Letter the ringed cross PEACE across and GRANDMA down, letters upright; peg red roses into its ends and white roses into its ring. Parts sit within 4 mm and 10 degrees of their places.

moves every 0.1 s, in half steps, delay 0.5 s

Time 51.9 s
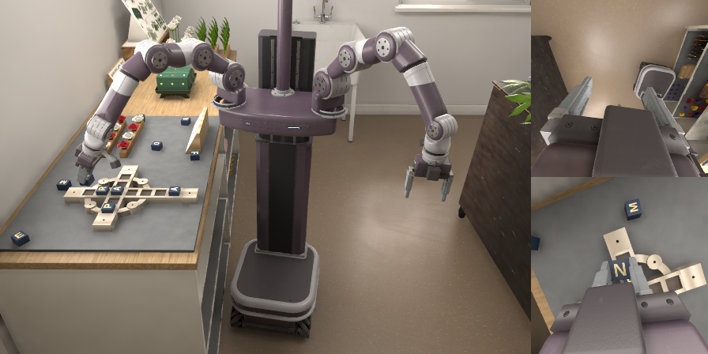C533 R348701560454588515520494598034e414606587 L621691519500600499402501518094e592590565

R506500494
hold
hold
hold
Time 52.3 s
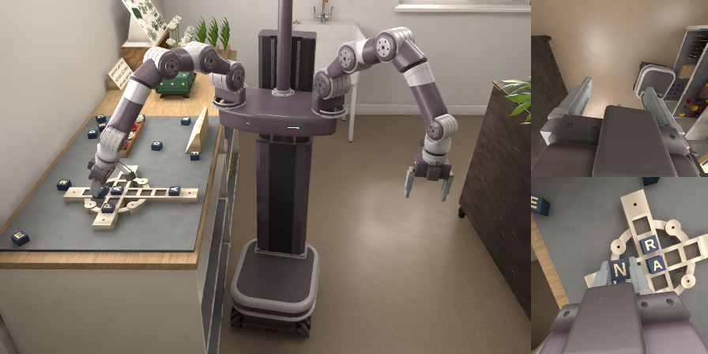C533 R363702544455588516519492598034e423608578 L621691519500600500402500518094e592590565

hold
B497499502
B487497507
R501498504 B472494514
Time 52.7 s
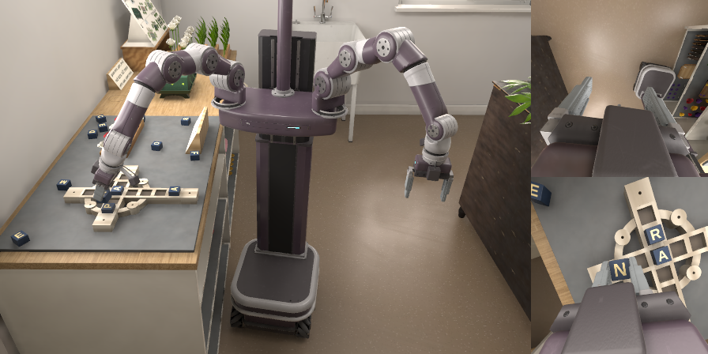C533 R366703541456588516519492598034e424610576 L621691519500600499402500518094e592590565

B459491521
B449489526
B443487530
B441486531
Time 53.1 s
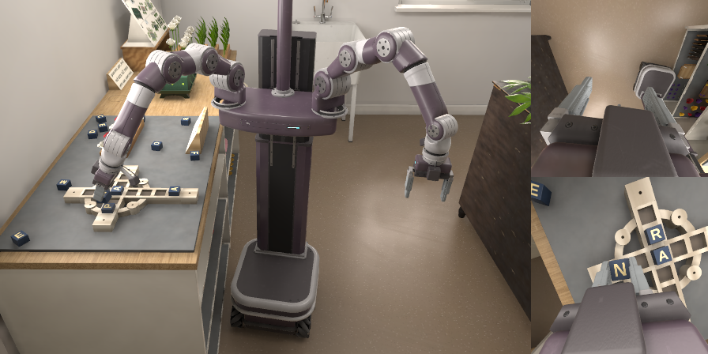C533 R367703540456588516518492598034e424610576 L621691520500600500402500518094e592590565

B443486530
B450488526
B459491521
B471494516
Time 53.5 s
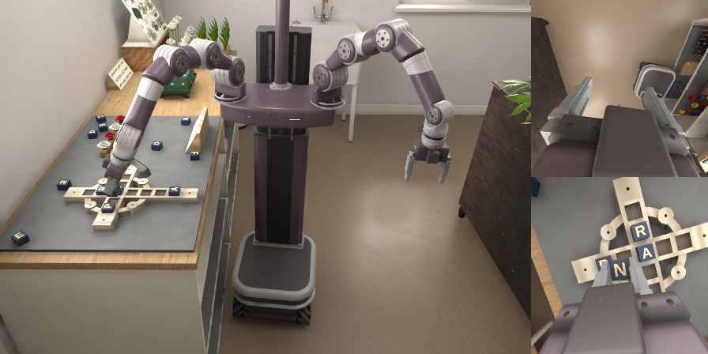C533 R373702551455588513512492599034e427609588 L628691547500600499401500511094e596589587

B485497508
hold
hold
hold
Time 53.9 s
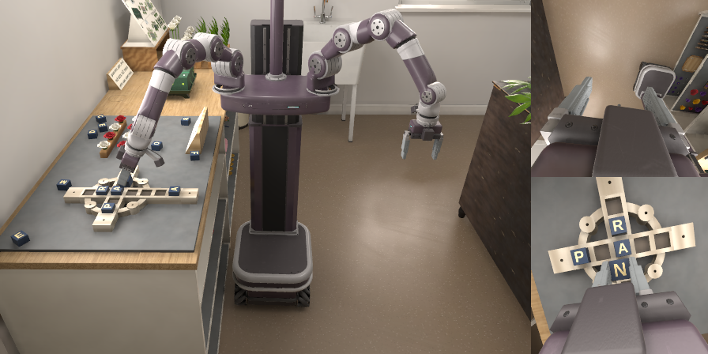C533 R379703563454588509503492600034e431610604 L634691581500600499400500503094e599590618

hold
hold
hold
hold
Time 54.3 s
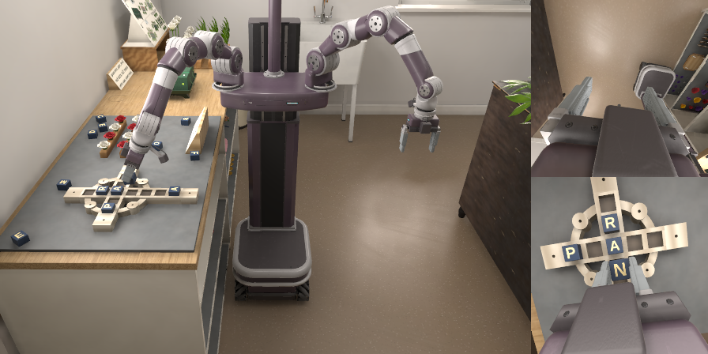C533 R381703566454588508501492600034e432610610 L635691589500600499400500501094e599590629

hold
hold
R501514503
R501528503
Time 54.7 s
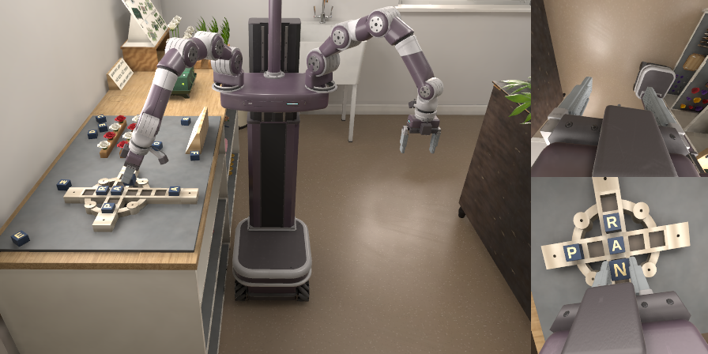C533 R381703565454588508501492600034e432610610 L635691589500600499400500501094e599590628

R501526503
R499512502
R501504503500498500500
hold
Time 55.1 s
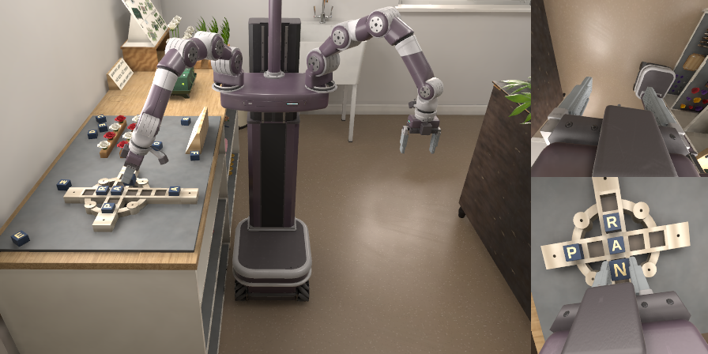C533 R381703565454588508501492600034e432610610 L635691588500600500400500501094e599590628

hold
hold
R500510500
R498522499498500499500
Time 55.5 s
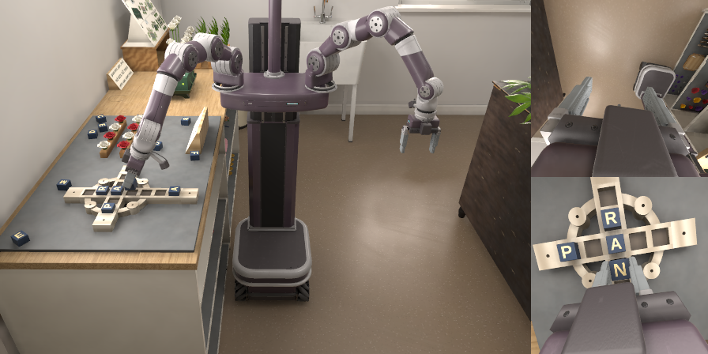C533 R381708565454588508501492600034e432613609 L635691588500600500400500501094e599590628

R498522499
R497514501
R496508498
R496506498497500501500
